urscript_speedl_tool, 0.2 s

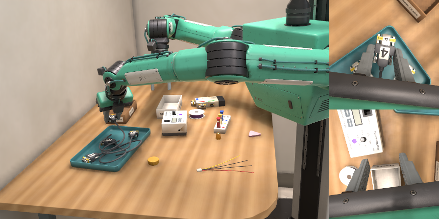R -42 414 1321, -3 96 -26, -100 0 9, 50. L -214 476 1210, -25 84 49, 90 1 44, 32. Base. Camera 557, -2 36 93, 100 7 0

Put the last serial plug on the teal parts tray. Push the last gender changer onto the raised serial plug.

speedl(in_tool([0.001, 0.000, 0.002, 0.00, 0.00, 0.00]), a=5) # right
rq_move(139) # right
speedl(in_tool([-0.007, 0.000, 0.012, 0.00, 0.00, 0.00]), a=5) # left
rq_move(255) # left
set_base([0.000, 0.000, 0.00])
